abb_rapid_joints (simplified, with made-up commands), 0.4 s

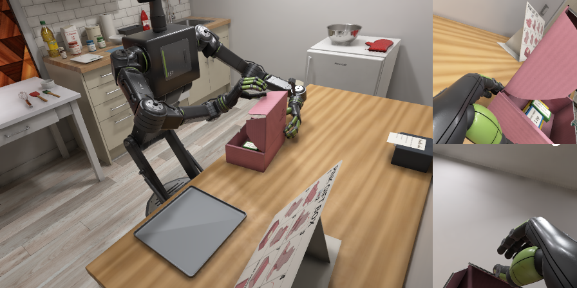R joints 74 27 -110 111 -65 -78 122, 505 43 1088, 87 49 -8, 7 4 100, 16, tips 14 30 125, 21 60 125, 4 61 125, -12 61 122, -28 63 109. L joints 41 33 -39 63 120 -63 -10, 536 119 903, -39 -84 -37, -90 43 -1, 96, tips 15 12 123, 21 -101 125, 4 -106 126, -13 -107 122, -28 -104 102. Torso joints 434. Base. Camera 1023 -828 1519, -56 62 -55, 78 63 -7
T_ROB_R: MoveAbsJ [73.8,26.7,-109.6,110.8,-64.9,-77.8,121.6], v10, fine, tool0;
T_ROB_R: g_MoveTo 15.6;
T_ROB_R: Set_thumb [14.3,29.9,125.3];
T_ROB_R: Set_index [20.9,60.5,125.3];
T_ROB_R: Set_middle [3.8,60.6,125.0];
T_ROB_R: Set_ring [-12.2,61.4,121.7];
T_ROB_R: Set_little [-27.6,63.0,109.2];
T_ROB_L: MoveAbsJ [41.0,32.9,-38.8,62.7,119.7,-63.5,-9.5], v10, fine, tool0;
T_ROB_L: g_MoveTo 96.0;
T_ROB_L: Set_thumb [14.8,12.0,122.7];
T_ROB_L: Set_index [20.9,-100.8,125.4];
T_ROB_L: Set_middle [4.0,-106.2,125.5];
T_ROB_L: Set_ring [-12.7,-107.0,121.8];
T_ROB_L: Set_little [-27.9,-104.3,102.2];
Set_torso [433.5];
Set_base [0.0,0.0,0.0];

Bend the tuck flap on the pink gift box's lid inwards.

T_ROB_R: MoveAbsJ [75.2,27.5,-109.0,113.4,-60.6,-75.8,119.3], v30, fine, tool0;
T_ROB_R: g_MoveTo 40.4;
T_ROB_R: Set_thumb [13.7,10.2,123.4];
T_ROB_R: Set_index [20.9,77.5,125.3];
T_ROB_R: Set_middle [3.8,76.1,125.0];
T_ROB_R: Set_ring [-12.2,77.4,121.7];
T_ROB_R: Set_little [-27.6,78.0,109.7];
T_ROB_L: MoveAbsJ [41.0,33.0,-38.8,62.8,119.7,-63.6,-9.6], v10, fine, tool0;
T_ROB_L: Set_index [21.0,-94.0,126.8];
T_ROB_L: Set_middle [4.1,-105.9,125.5];
T_ROB_L: Set_ring [-12.6,-106.9,121.8];
T_ROB_L: Set_little [-27.6,-103.7,102.6];
